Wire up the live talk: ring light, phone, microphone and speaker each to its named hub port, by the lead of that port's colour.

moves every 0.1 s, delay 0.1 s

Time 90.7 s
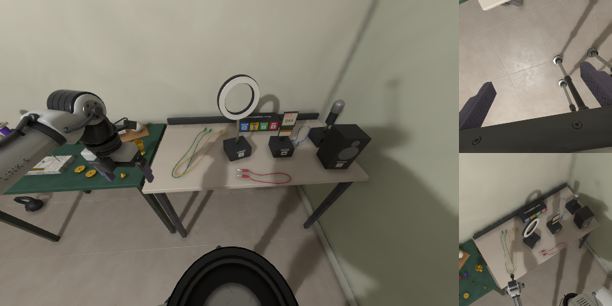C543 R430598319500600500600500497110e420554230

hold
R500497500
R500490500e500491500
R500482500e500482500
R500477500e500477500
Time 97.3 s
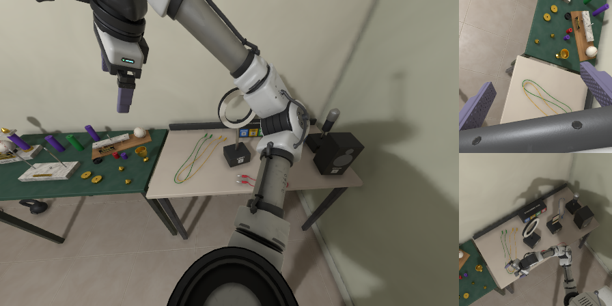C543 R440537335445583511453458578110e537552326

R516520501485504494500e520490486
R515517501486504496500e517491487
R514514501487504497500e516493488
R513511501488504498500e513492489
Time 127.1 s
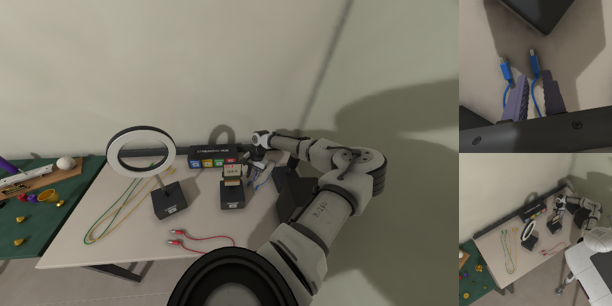C543 R530662368488598484419500559019e575568303

R489505501508500512500
R488506501510500514500e517515479
R488506502510500513500
R492507501506500509500
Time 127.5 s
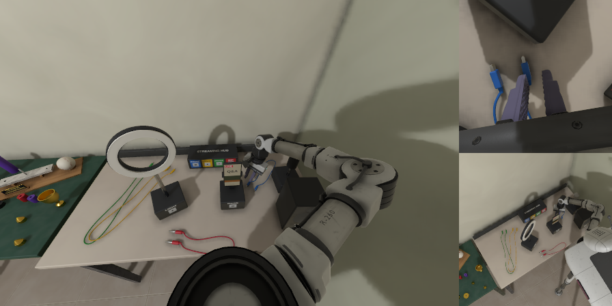C543 R526663369472596495421480558019e581574296

R498508500502500503500
R503506498499500499500
R506503496497500496500
R507502495494500491500
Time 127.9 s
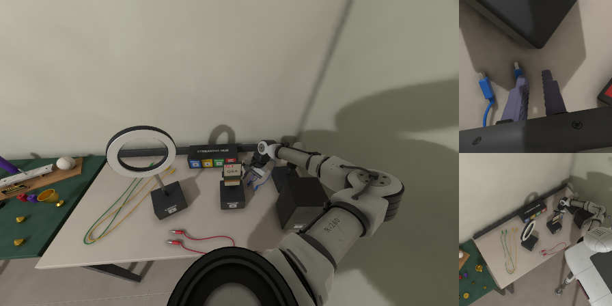C543 R525666369468595497422475557019e582577295

R507503495491500487500
R505505496489500485500e479487527
R504507497489500485500e475489530
R502505499489500485500e473493530
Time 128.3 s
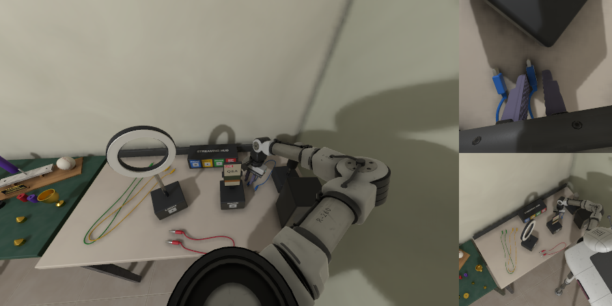C543 R528668367484598486419495559019e576572302

R502503500490500486500e473496528
R501501500493500491500
hold
hold
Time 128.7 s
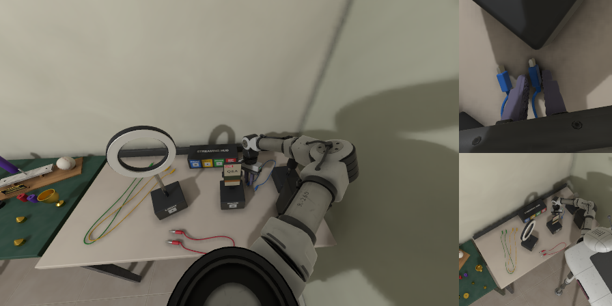C543 R529669366503596472421519558019e566570313

hold
R500500500498500496500
R500499499495500493500
R501499499496498494500
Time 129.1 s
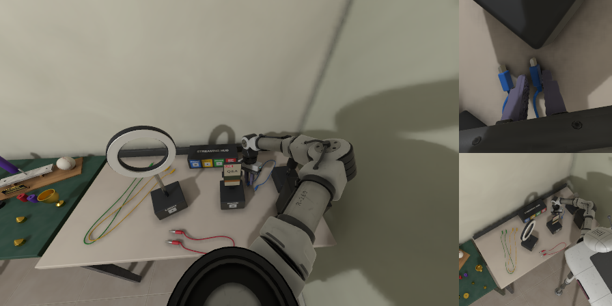C543 R529669366506595470421523557019e563570315

R503500499499497498500
R503500499500497500500
R502500499500498501500
R501501499504498506500
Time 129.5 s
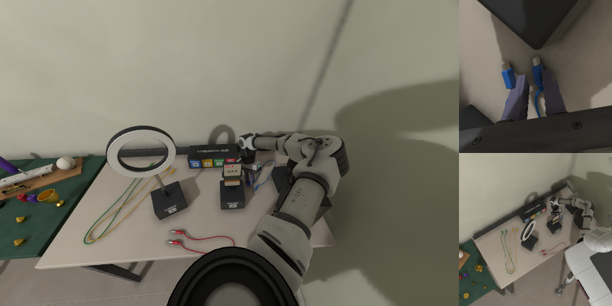C543 R530669366510594468420527554019e563570315

R501501499508499512497
R501502500510500516496e528502472
R500503500510500515500
R499503500506500509497
